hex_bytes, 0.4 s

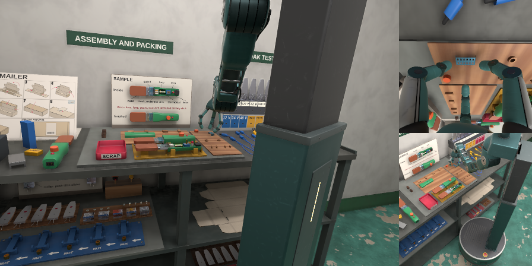R 74 302 1204, -20 98 -7, -18 -10 -98, 63, tips 0 -40 153, 34 20 152, -34 20 152. Base. Camera 357, 2 27 96, 100 -8 0

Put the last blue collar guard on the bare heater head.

81C7EE87E8037FB81D930800800800800800800800800800800800800
